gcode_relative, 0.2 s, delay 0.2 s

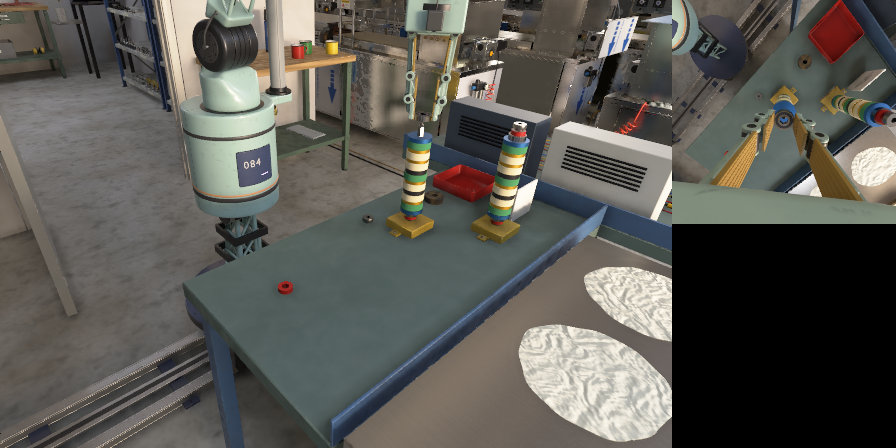R 651 145 320, 0 0 -100, 80 60 0, 38. Camera 1252 -669 609, -63 58 -52, 67 75 2

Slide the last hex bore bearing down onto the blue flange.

G91 G1 X0.2 Y0.5 Z-9.6 A0.0 B0.0 C0.0 S29.7
